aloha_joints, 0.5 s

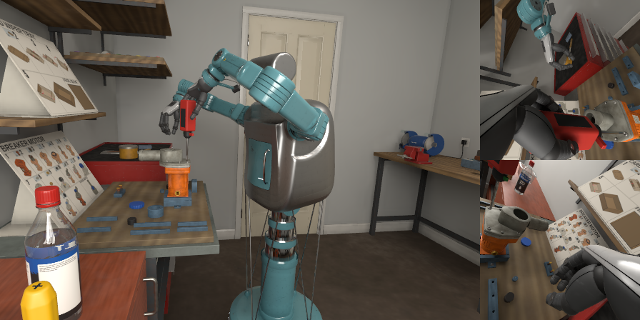R joints 130 69 -100 124 91 -68 33, 449 -245 267, 0 0 -100, 91 42 0, 13, tips 15 33 124, 24 61 125, 6 61 125. L joints 118 33 -72 116 86 -73 11, 443 29 352, 41 7 -91, -31 95 -7, 36, tips 16 -20 124, 22 -71 125, 5 -71 125. Torso joints 295. Base. Camera 704 1027 392, -42 -89 -19, -91 42 3
[2.052, 0.571, -1.258, 2.019, 1.496, -1.278, 0.186, 0.38, 0.016, -0.020, 0.124, 0.022, -0.071, 0.125, 0.005, -0.071, 0.125, 2.272, 1.204, -1.749, 2.159, 1.593, -1.194, 0.572, 0.14, 0.015, 0.033, 0.124, 0.024, 0.061, 0.125, 0.006, 0.061, 0.125, 0.295, 0.000, 0.000, 0.000]

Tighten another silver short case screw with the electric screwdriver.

[2.042, 0.572, -1.267, 2.024, 1.491, -1.274, 0.187, 0.22, 0.020, -0.047, 0.116, 0.021, -0.053, 0.120, 0.005, -0.066, 0.124, 2.271, 1.203, -1.749, 2.157, 1.594, -1.194, 0.571, 0.14, 0.016, 0.033, 0.124, 0.024, 0.061, 0.125, 0.006, 0.062, 0.125, 0.295, 0.000, 0.000, 0.000]
